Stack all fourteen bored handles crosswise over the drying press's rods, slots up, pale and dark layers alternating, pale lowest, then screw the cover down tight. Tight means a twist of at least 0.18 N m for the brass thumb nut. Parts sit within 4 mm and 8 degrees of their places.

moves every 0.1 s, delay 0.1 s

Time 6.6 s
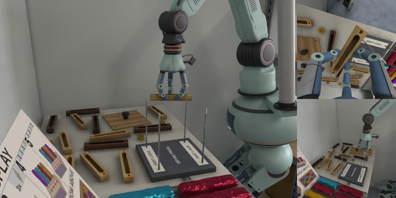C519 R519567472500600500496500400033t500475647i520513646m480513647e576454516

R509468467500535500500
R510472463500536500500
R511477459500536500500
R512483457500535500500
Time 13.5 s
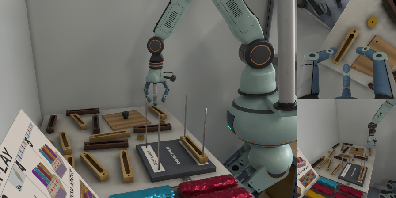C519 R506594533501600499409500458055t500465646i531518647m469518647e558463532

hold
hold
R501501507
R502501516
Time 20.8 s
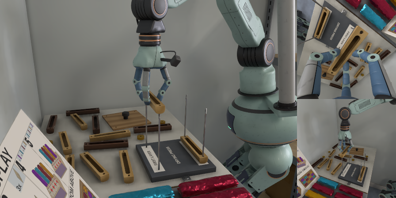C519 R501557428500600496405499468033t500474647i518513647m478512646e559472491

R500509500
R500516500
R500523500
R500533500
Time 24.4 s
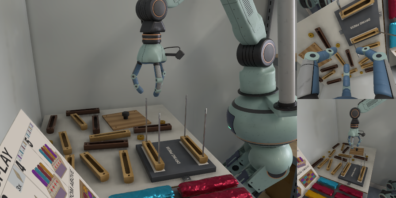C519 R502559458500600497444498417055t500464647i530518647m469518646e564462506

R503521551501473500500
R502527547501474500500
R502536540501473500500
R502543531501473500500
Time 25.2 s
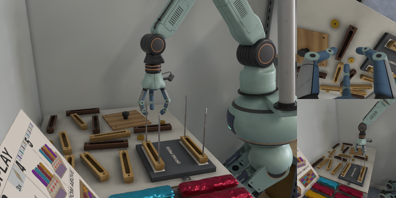C519 R503591486500600500518500402055t500464647i530518647m469518646e558464514

R500514500
hold
hold
hold
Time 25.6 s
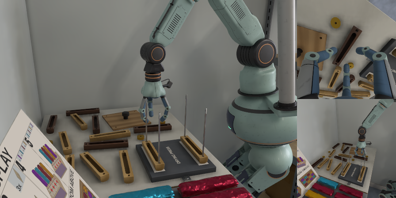C519 R503596486500600500523500403055t500464647i530518647m469518646e553468512

R500507499
R500515499
R499520499
R499519499
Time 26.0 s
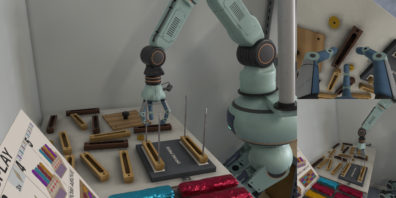C519 R503599486500600500523500403055t500464647i530518647m469518646e552470511

R499515499
R500510499
R500505499
hold
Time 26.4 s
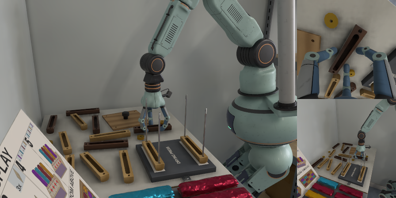C519 R502606486500600500523500403055t500464647i530518647m469518646e548473509

hold
hold
Rt500513500i491494500m509494500
hold
hold
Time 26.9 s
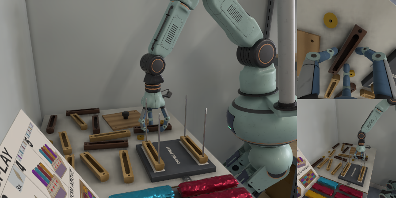C519 R502606486500600500523500403046t500470647i527516647m472516647e548474509

Rt500507499i495497500m505497500
Rt500509497i494495498m507495499
Rt500512496i493493498m508494499
Rt500514494i493491496m509491497
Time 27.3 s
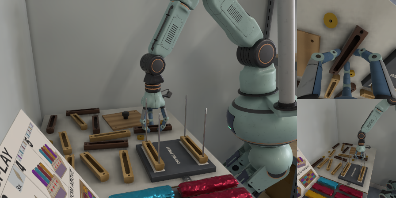C519 R502606486500600500523500403036t500475648i522515647m478514647e548474509

Rt500516493i493490496m508490497
Rt500517492i494488495m505488496
Rt500519491i495487495m503487495
hold
hold
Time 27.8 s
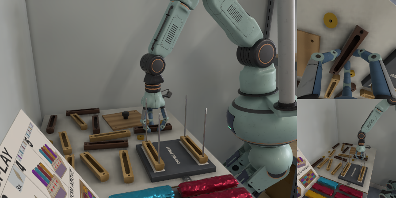C519 R502606486500600500523500403032t500475647i520514647m481514647e548474509

R500487500
R500473500
R500461498499499500500
R501454495
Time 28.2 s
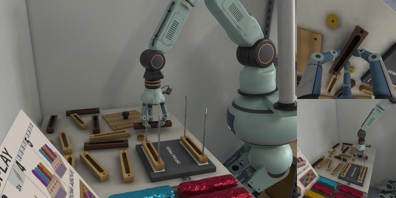C519 R502601486500600500523500403033t500475647i520514646m480514646e551470511

R503452488500499500500
R505454482
R507458475500499500500
R509461469500498500500
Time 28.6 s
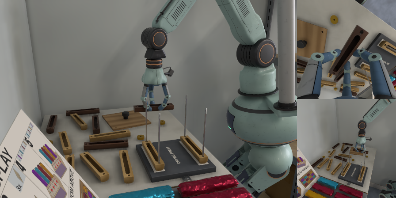C519 R504580481500600500524500403033t500475647i520514646m480514646e562462513

R511466465
R512470462500499499500
R512472460500499499500
R512473459
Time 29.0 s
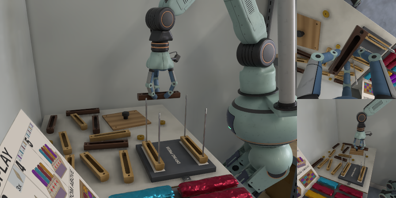C519 R509565466500600500526500403033t500475647i520514646m480514646e569458511

R512475459500499500500
R512479462
R508492472
R504504485499499499500
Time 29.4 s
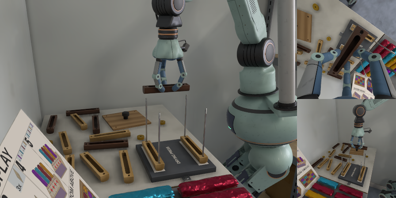C519 R515554449499600501527501404033t500475647i520514646m480514646e571458506

R502506494
hold
hold
hold
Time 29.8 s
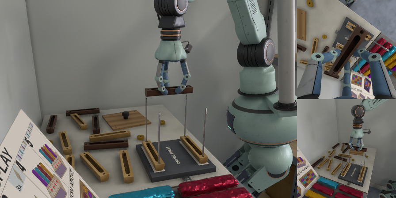C519 R516555445500600500528500404033t500475647i520514646m480514646e571459503

R498502505
R496503510499500500500
R496503511
R497503509499500499500
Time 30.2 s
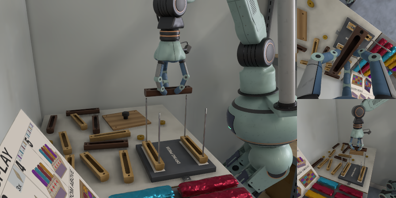C519 R515556446500600500528500404033t500475647i520514646m480514646e570459504

R499503505
R500504502
R500504500
R500505500
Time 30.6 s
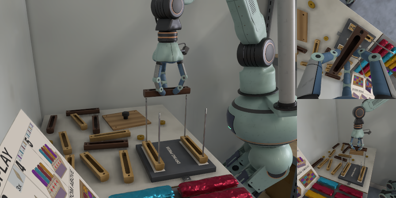C519 R514557449501600498528498404033t500475647i520514646m480514646e570459505

R500506500
R500509500
R500514500
R500520500
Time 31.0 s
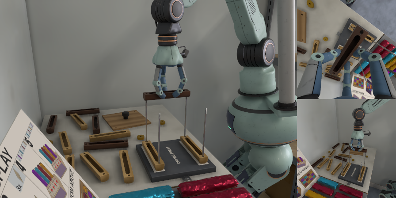C519 R514560449501600498528498404033t500475647i520514646m480514646e569459505

R500529500
R500536500
R500540500
R501542501
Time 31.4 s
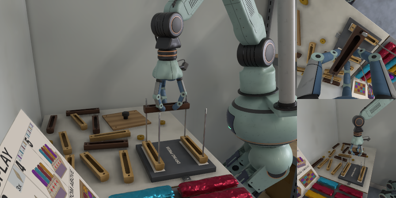C519 R514572449501600499528498404033t500475647i520514646m480514646e565463501

R500541501
R500538500
R500529500t500502500i502498501m498498501
R501521500t500504499i503497501m496497501
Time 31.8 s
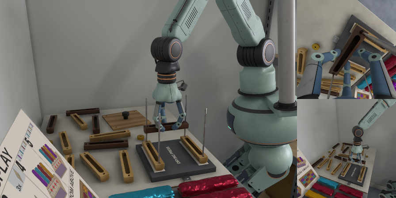C519 R514590449502600499528498404033t500475647i520514646m480514646e558469496

R501512500t500506499i504496501m495496501
R500505501t500510497i503494500m495494500
R500502501t500513496i503492500m496493500
Rt500515494i502491499m498491498
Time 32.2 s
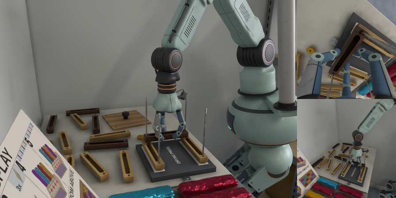C519 R514596449501600498528498404036t500474648i522514647m477514647e556472494

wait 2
Rt500501500i499499500m501499500
Rt500499500i500500501m500500501
Rt500498500i502501500m498501500
R500499500t500496500i504501500m496501500
R500488500t500490499i510504499m490504499
R500475500t500490499i511504499m489505499
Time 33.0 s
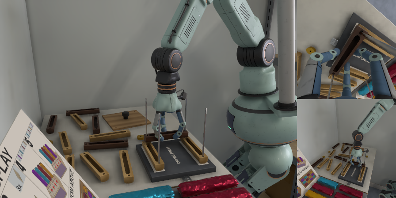C519 R514596449501600499528498404042t500472648i524516648m475516647e556472494

R500463500t500494499i506502499m494503499
R500455499501500501500m499500500
R500451499i499499500
R500451499
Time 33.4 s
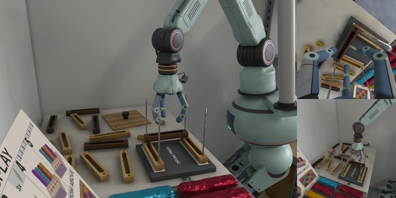C519 R514581449500600499528499404058t500464647i532519647m467519646e562466499

R499452500m501499500
R499457500501499500500
R500468500
R500479499
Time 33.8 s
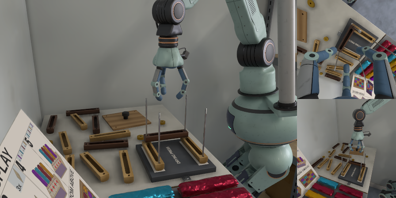C519 R514559449500600500529500404056t500464647i531518647m469518647e569459504

R500490499
R500497500
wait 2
B501500501
B506504509
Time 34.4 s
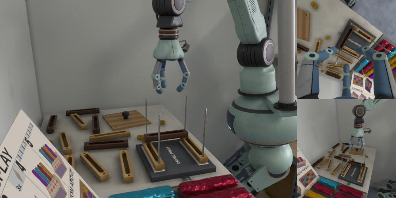C519 R514555449500600500529500404056t500464647i531518647m469518647e571458506

B515510523
B525518539
B533524551
B539529561
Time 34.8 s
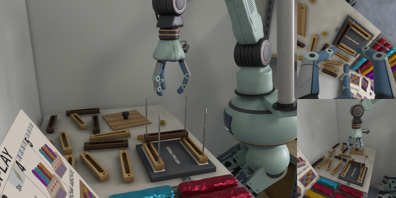C519 R514555440500600500535500406056t500464647i531518647m469518647e566458500

B543532568
B544533569
B542531566
B537527559
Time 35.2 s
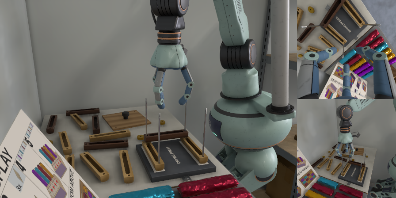C519 R514555413500600500553500415056t500464647i531518647m469518647e554458482

B530522548
B521515534
B510508517
hold
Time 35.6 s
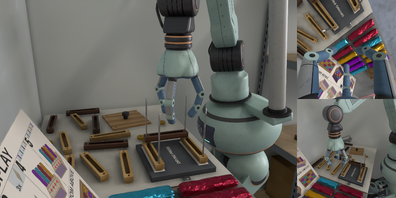C519 R517555391500600500565500424056t500464647i531518647m469518647e547458466

hold
hold
hold
hold
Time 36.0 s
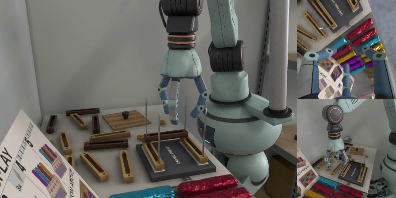C519 R518555391500600500565500424056t500464647i531518647m469518647e547458465

hold
R499500502500501500500
R492501512500508500500
R484502524500515500500
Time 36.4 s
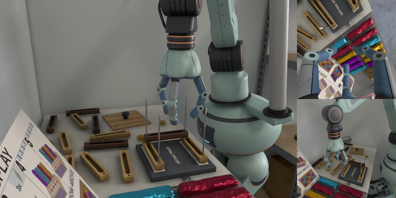C519 R518555391500600500565500424056t500464647i531518647m469518647e547458466

R477502537500523500500
R473503545500528500500
R471503547500530500500
R470503547501530500500
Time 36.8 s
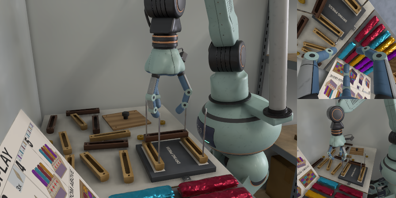C519 R509556405500600499538499408056t500464647i531518647m469518647e546455474

R470503546501530501500
R470504547501529501500
R470504547501529500500
R470503547501530500500
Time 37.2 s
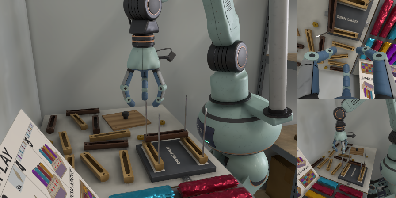C519 R497558423500600499499499400056t500464647i531518647m469518647e545453483

R470503547501530500500
R471503546501529501500
R470504547501530501500
R470504547501530500500
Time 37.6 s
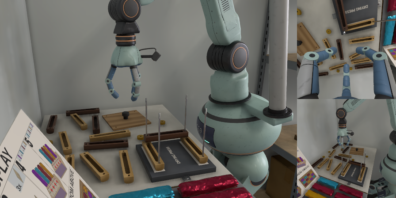C519 R481559446500600499451500413056t500464647i531518647m469518647e543452488

R470503546501530500500
R469503546501530501500
R470504546501529501500
R470504547501529501500
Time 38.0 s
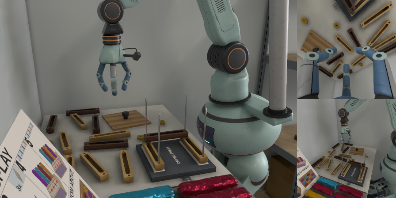C519 R469561464501600499421500439056t500464647i531518647m469518647e538454491

R470504546501529500500
R470504546501529500500
R470504546501530500500
R470504546501530501500
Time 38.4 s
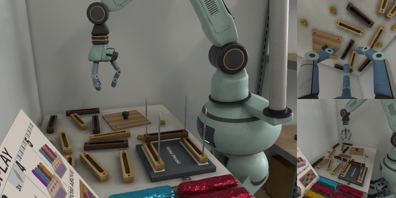C519 R454562487501600499401501485056t500464647i531518647m469518647e529458495

R470504547501529501500
R470504547501530501500
R470504546501530500500
R470506546500529500500
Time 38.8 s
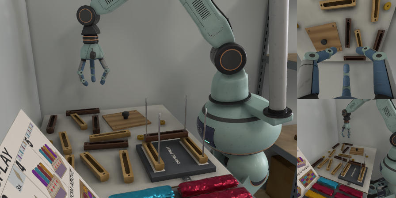C519 R442564505500600500403501525056t500464647i531518647m469518647e519464502

R470511546500529501500
R472518544501530501500
R476529537501530500500
R481539528501529500500
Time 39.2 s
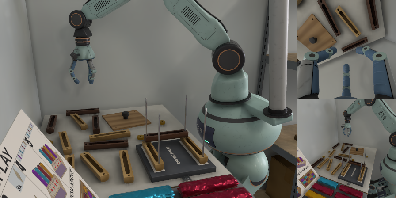C519 R427569527501600499428501569056t500464647i531518647m469518647e507475511

R488548517501529501500
R495550508501527501500
R499542502501519501500
R500528499501510501500
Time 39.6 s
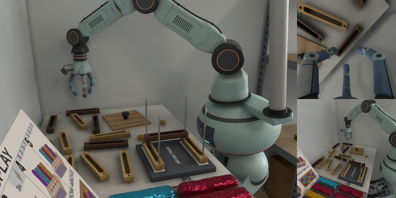C519 R422588536501600500464501593056t500464647i531518647m469518647e497488516

R501514499
R501504499500501500500
hold
hold
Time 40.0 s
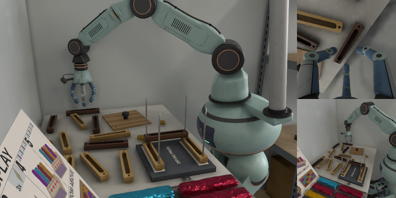C519 R422596536500600500473500596056t500464647i531518647m469518647e495491517

R496505500
R492510501
R493514501500499500500
R497515500
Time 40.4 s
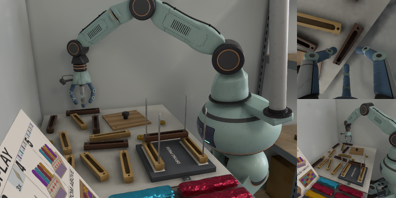C519 R420598536500600500473500596056t500464647i531518647m469518647e494494517

R499516499
R500515500
R500511500
R500507500
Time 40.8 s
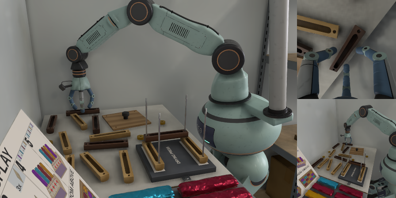C519 R419604535500600500472500596056t500464647i531518647m469518647e492498517

R500503500
R500501500
hold
hold
